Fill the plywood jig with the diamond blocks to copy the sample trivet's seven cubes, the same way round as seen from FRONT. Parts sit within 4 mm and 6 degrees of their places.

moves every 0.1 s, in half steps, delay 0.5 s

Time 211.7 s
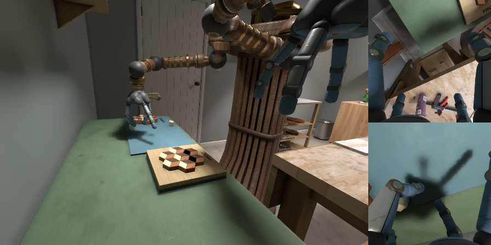C517 R436569477500600499430499429039t500471679i645500659m500529679r354500657e444487582 L560507332500600500440500580195t500610679i610500679m500390679r390500679e527452429

R487510520502502501500
hold
hold
hold
hold
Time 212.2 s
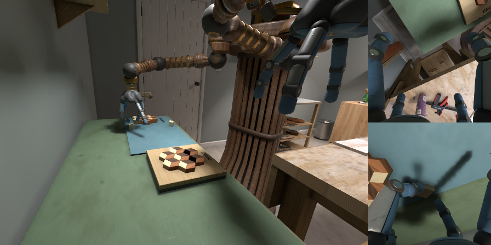C517 R421571497500600499428500430039t500471679i646500658m500529679r354500657e447487598 L560507332500600500440500580195t500610679i610500679m500390679r390500679e527452429

hold
hold
R504498498
hold
hold
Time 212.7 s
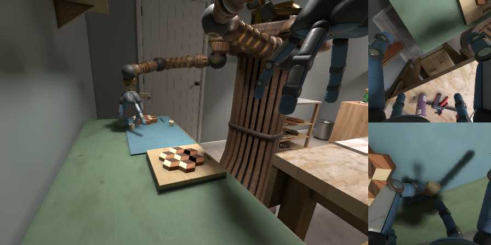C517 R419573500500600500428500431039t500471679i646500658m500529679r354500657e448488600 L560507332500600500440500580195t500610679i610500679m500390679r390500679e527452429

hold
R502506497
R502514497
R501520498
R501520498
R503514500
R503506500
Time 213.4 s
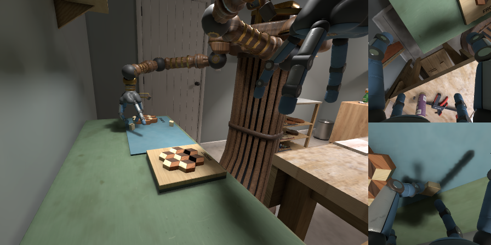C517 R419573500500600500428500431039t500471679i646500658m500529679r354500657e448488600 L560507332500600500440500580195t500610679i610500679m500390679r390500679e527452429

hold
hold
hold
Rt500505500m500495500
hold
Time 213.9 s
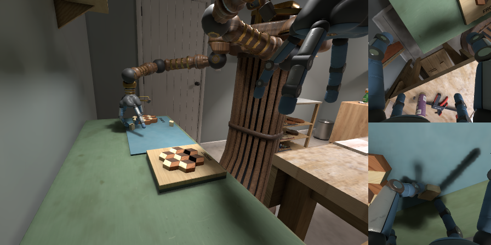C517 R419578499500600500428500431039t500471679i646500658m500529679r354500657e448491599 L560507332500600500440500580195t500610679i610500679m500390679r390500679e527452429

Rt500505500m500495500
Rt500505500m500495500
Rt500505500m500495500
Rt500503498i499500501m500495498r501500501
Rt500507496i495500505m500489494r506500505
Rt500511493i492500506m500483490r507500506
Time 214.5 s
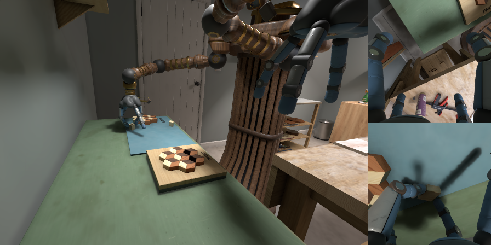C517 R419579499500600500428500431031t500475679i646500658m500525679r354500657e448491599 L560507332500600500440500580195t500610679i610500679m500390679r390500679e527452429

R503492500i492500506r508500506
R503480500t500512494i492500506r508500506
R502466501i492500506m500484491r508500506
R503454502i492500505r508500505e495470494
R509452494i492500505r508500505e494470491
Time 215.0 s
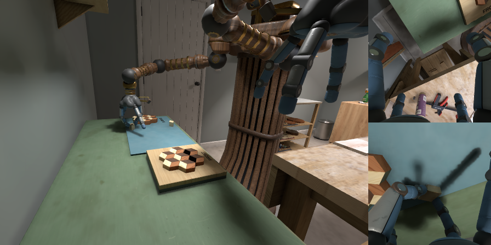C517 R419579499500600500428500431024t500478679i644500660m500522678r357500660e448491599 L560507332500600500440500580195t500610679i610500679m500390679r390500679e527452429

R516458485500498500500i492500505r508500505
R531470468i492500505r508500505
R549478447501498498500i491500505r509500505
R563484432e485494436
R568492426500496500500
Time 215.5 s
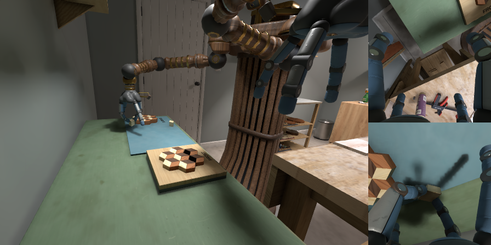C517 R419571499500600500428500431023t500478678i630500670m500521678r369500669e448487600 L560507332500600500440500580195t500610679i610500679m500390679r390500679e527452429

R567496427i497500501r504500501
R568498429500496500500e491506426
R568498429e493502420
R567498427500498500500e496506422
R567498427500496500500e499508422
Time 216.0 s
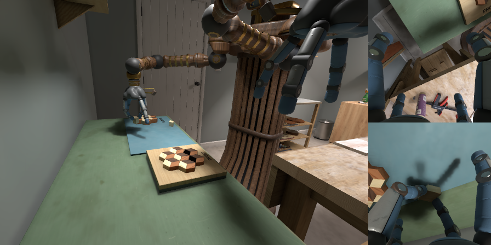C517 R431564486500600500429500430023t500478678i619500676m500521678r381500676e445483591 L560507332500600500440500580195t500610679i610500679m500390679r390500679e527452429

R568498429e501506421
R568498429497498500500e505508419
R568496429497496500500e509510417
R568498429e512508417
R568500429498498499500e516508415
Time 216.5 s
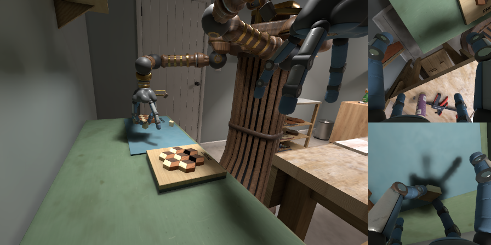C517 R449564466500600501431500428023t500478678i616500677m500521678r384500676e443484571 L560507332500600500440500580195t500610679i610500679m500390679r390500679e527451429

R565498429500496500500e519510417
R565498429e523504415
R567498430498498499500e527504418
R567498430497496500500e531506418
R567498430e536506415
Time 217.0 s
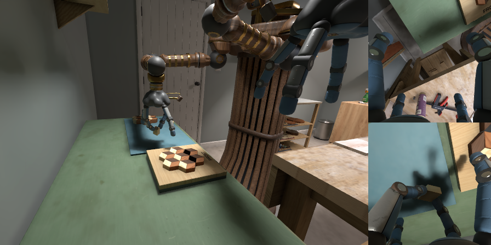C517 R468564445500600500433500426023t500478678i616500677m500521678r384500676e445485549 L560507332500600500440500580195t500610679i610500679m500390679r390500679e527451429

R567498430497496500500e539506417
R565498429e544504418
R565498429498498499500e548502419
R563502435500496500500
R556508442
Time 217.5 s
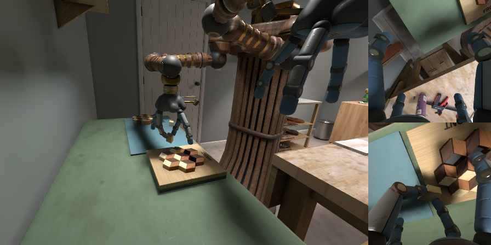C517 R486564425500600501435500424023t500478678i616500677m500521678r384500676e452486525 L560507332500600500440500580195t500610679i610500679m500390679r390500679e527451429

R545512453497498500500
R529512472
R514510488
R507504498
hold
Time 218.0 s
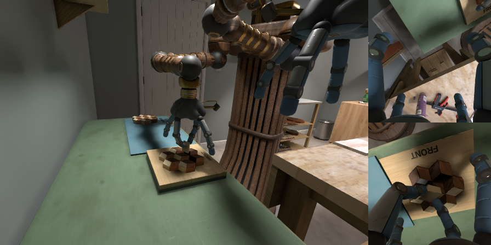C517 R504565405500600502438501422023t500478678i616500677m500521678r384500676e464486503 L560507331500600500440500580195t500610679i610500679m500390679r390500679e527452429

hold
hold
hold
Rt500512494i499500500m501484492r500500501
R498498506
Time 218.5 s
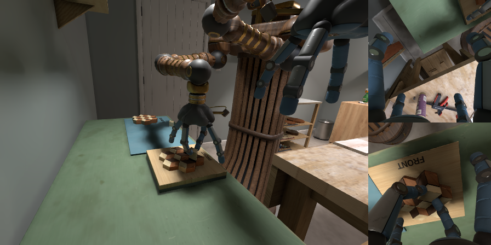C517 R510568399500600501438500422023t500478678i616500677m500521678r384500676e471489495 L560507331500600500440500580195t500610679i610500679m500390679r390500679e527452429

hold
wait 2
R500500503
R499504502
R499508502
R500508503
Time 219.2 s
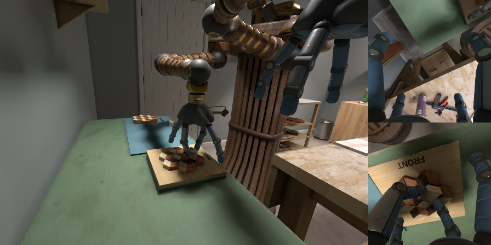C517 R509568399500600500438500422023t500479678i615500677m500522678r384500677e470489496 L560507331500600500440500580195t500610679i610500679m500390679r390500679e527452429

R500508503e502502501
R499508504e502500497
R499510504
R500510503
R500508503
R500508503
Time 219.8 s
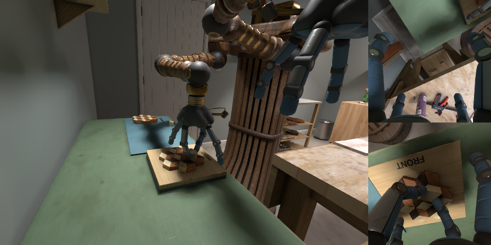C517 R509570399500600500438500422023t500479678i615500677m500522678r384500677e471490495 L560507331500600500440500580195t500610679i610500679m500390679r390500679e527452429

R500506503
R500502503
Rt500506497m500492496
Rt500500499m500499500
Rt500499500m500501500
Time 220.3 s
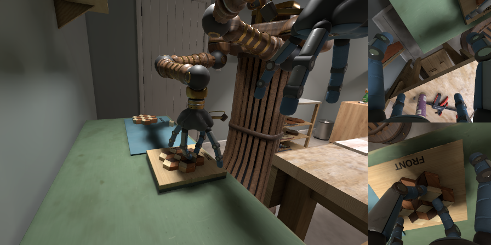C517 R509573399500600500438500422023t500479678i615500677m500522678r384500677e471491495 L560507331500600500440500580195t500610679i610500679m500390679r390500679e527452429

Rt500499500m500501500
Rt500498500m500502499
Rt500497500i502500499m500502500r498500499
Rt500497500m500503500
Ri514500493r486500492
